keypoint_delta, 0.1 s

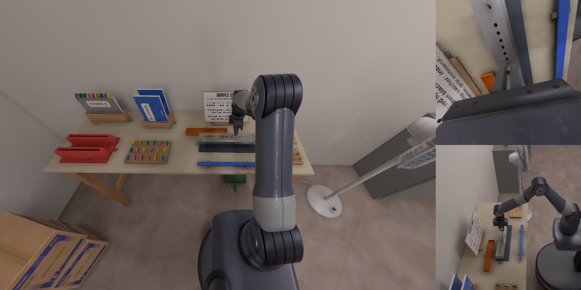R 104 610 569, 0 100 -1, -1 -1 -100, 10. Base. Head 0 52. Camera 723, 0 79 62, 100 0 0

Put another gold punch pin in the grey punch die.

R501503501499499490499500510 B500500500 E499500
